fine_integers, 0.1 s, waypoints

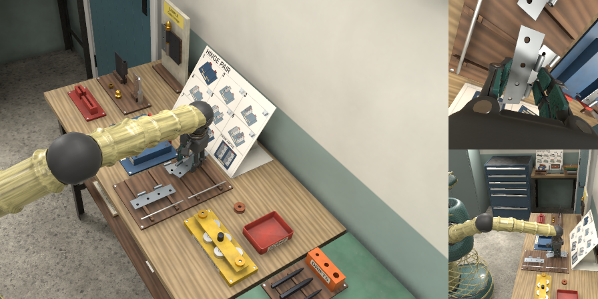R 872 -437 66, 4 17 -98, -3 99 17, 51. Base. Camera 19 -1196 1216, 59 43 -69, 65 -75 9
87213,-43677,6626,-468,30839,2588,5094,0,0,0

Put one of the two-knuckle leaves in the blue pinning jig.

87339,-37760,7219,-8479,29717,1382,4030,-57,0,-5
